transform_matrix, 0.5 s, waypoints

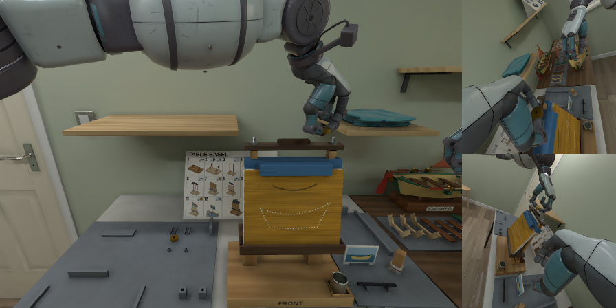R 646 -511 1206, 11 17 -98, 55 81 21, 34, tips 21 31 153, 33 85 154, 9 86 154. L 722 -210 1264, 4 1 -100, -60 80 -1, 13, tips 24 -35 133, 26 -81 135, 9 -56 81. Base. Head 0 20. Camera 242 0 1389, 94 0 -34, 0 -100 0
right matrix: -0.827 0.550 0.113 0.646 0.562 0.809 0.172 -0.511 0.003 0.206 -0.979 1.206; gripper: 0.034; thumb: 0.021 0.031 0.153; index: 0.033 0.085 0.154; middle: 0.009 0.086 0.154
left matrix: -0.797 -0.602 0.042 0.722 -0.602 0.798 0.015 -0.210 -0.042 -0.014 -0.999 1.264; gripper: 0.013; thumb: 0.024 -0.035 0.133; index: 0.026 -0.081 0.135; middle: 0.009 -0.056 0.081
base: 0.000 0.000 0.000
head: 0.001 0.350

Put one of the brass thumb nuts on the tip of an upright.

right matrix: -0.827 0.550 0.115 0.646 0.562 0.809 0.174 -0.511 0.003 0.208 -0.978 1.207; index: 0.033 0.084 0.154
left matrix: -0.815 -0.579 0.009 0.761 -0.579 0.815 -0.004 -0.256 -0.005 -0.009 -1.000 1.260; gripper: 0.000; thumb: 0.025 -0.037 0.133; index: 0.026 -0.078 0.134; middle: 0.009 -0.055 0.081
head: -0.002 0.351
